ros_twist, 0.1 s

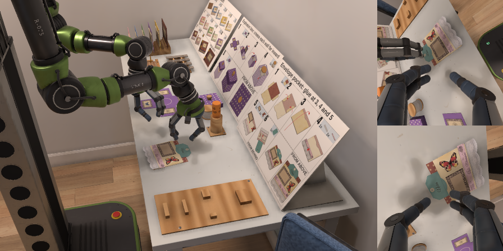R 444 -101 837, -21 5 -98, -95 24 21, 36, tips 0 -27 145, 12 26 147, -12 26 146. L 355 0 873, 31 -52 -80, -72 43 -55, 36, tips 0 27 145, 12 -26 146, -12 -26 147. Base. Camera 260 -1128 1609, 16 80 -57, 98 -21 -3

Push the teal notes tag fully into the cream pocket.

right_twist: {linear: {x: 0.000, y: 0.000, z: 0.000}, angular: {x: 0.00, y: 0.00, z: 0.00}}
right_gripper: {position: 0.036}
right_thumb: {thumb_x: 0.000, thumb_y: 0.000, thumb_z: 0.000}
right_index: {index_x: 0.000, index_y: 0.000, index_z: 0.000}
right_middle: {middle_x: 0.000, middle_y: 0.000, middle_z: 0.000}
left_twist: {linear: {x: -0.057, y: -0.111, z: -0.041}, angular: {x: -0.03, y: -0.40, z: -0.98}}
left_gripper: {position: 0.036}
left_thumb: {thumb_x: 0.000, thumb_y: 0.000, thumb_z: 0.000}
left_index: {index_x: 0.000, index_y: 0.000, index_z: 0.000}
left_middle: {middle_x: 0.000, middle_y: 0.000, middle_z: 0.000}
cmd_vel: {linear: {x: 0.000, y: 0.000}, angular: {z: 0.00}}
